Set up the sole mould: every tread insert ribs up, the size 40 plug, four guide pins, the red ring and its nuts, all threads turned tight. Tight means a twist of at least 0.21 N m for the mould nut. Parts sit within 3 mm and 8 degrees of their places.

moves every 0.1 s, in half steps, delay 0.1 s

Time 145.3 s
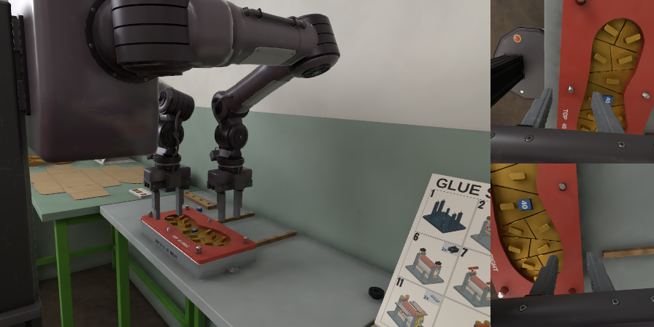C510 R491578473500600500580500560037e526476417 L451578473500600500580500560051e413482530

B500510500
hold
hold
hold
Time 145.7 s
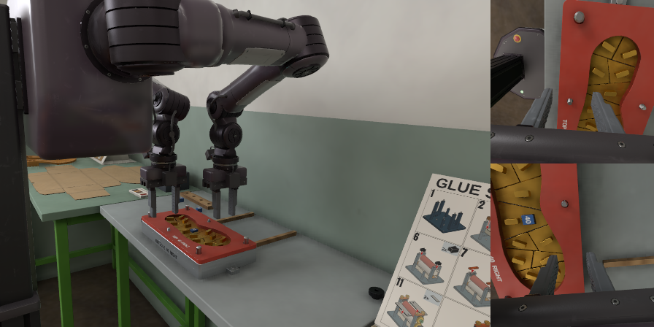C510 R487578477500600499580500560037e523476420 L447579478500600499580500560051e410482533

hold
hold
hold
hold
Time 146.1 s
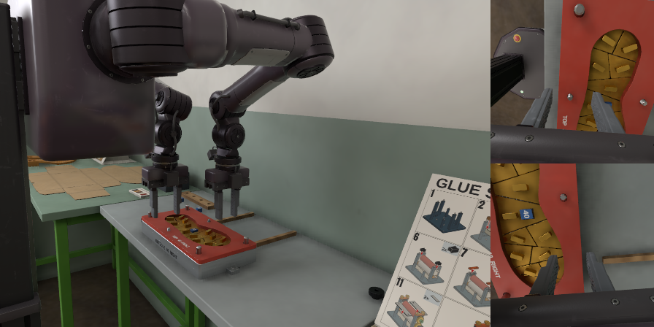C510 R489578476500600500580500560037e523476420 L448578476500600500580500560051e411482533

hold
hold
R510500490500492500500 L495498507
R518500484499480498500 L485496522
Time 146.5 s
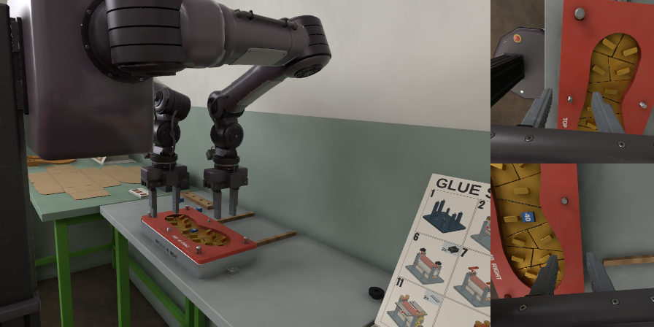C510 R488578476500600500580500560037e523476420 L448578477500600500580500560051e410482533

R533500471497464500500 L469496542
R550502460496448501513 L457500562
R567502447494432499500 L446504581
R578502438494420499500e523460459 L441508593
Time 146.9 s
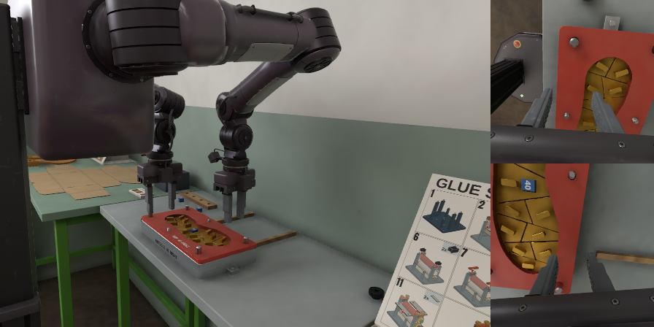C510 R496579471500600498561502579037e527473415 L442578486500600500580500560051e394481534

R583504434493416501500 L446516586
R584504436491416502500 L453524570
R586504437491416505500e519484460 L467526549
R584504436489416506500e529510446 L482524529
